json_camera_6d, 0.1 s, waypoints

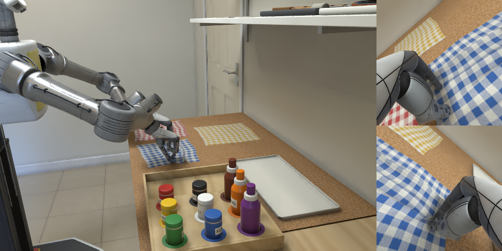R -75 133 1358, 7 95 32, 98 -13 17, 0, tips 18 44 133, 18 59 135, 7 49 68, -11 47 60. L -112 74 1539, 6 95 32, -98 12 -17, 19, tips 14 -26 134, 16 -74 136, 7 -47 80, -11 -44 72. Base. Camera 568, -4 -95 -32
{"right": {"position": [-0.075, 0.133, 1.358], "rotation": [-0.198, -0.298, 0.934, 0.978, -0.129, 0.167], "gripper": 0.000, "thumb": [0.018, 0.044, 0.133], "index": [0.018, 0.059, 0.135], "middle": [0.007, 0.049, 0.068], "ring": [-0.011, 0.047, 0.060]}, "left": {"position": [-0.112, 0.074, 1.539], "rotation": [0.197, 0.302, -0.933, -0.979, 0.119, -0.168], "gripper": 0.019, "thumb": [0.014, -0.026, 0.134], "index": [0.016, -0.074, 0.136], "middle": [0.007, -0.047, 0.080], "ring": [-0.011, -0.044, 0.072]}, "base": [0.000, 0.000, 0.000]}

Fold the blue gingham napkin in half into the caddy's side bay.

{"right": {"position": [-0.075, 0.133, 1.358], "rotation": [-0.197, -0.304, 0.932, 0.978, -0.127, 0.165], "gripper": 0.000, "thumb": [0.021, 0.071, 0.120], "index": [0.024, 0.029, 0.119], "middle": [0.007, 0.049, 0.068], "ring": [-0.011, 0.047, 0.060]}, "left": {"position": [-0.107, 0.075, 1.541], "rotation": [0.197, 0.303, -0.932, -0.978, 0.122, -0.167], "gripper": 0.017, "thumb": [0.015, -0.027, 0.134], "index": [0.017, -0.075, 0.135], "middle": [0.007, -0.047, 0.080], "ring": [-0.011, -0.044, 0.072]}, "base": [0.000, 0.001, 0.000]}
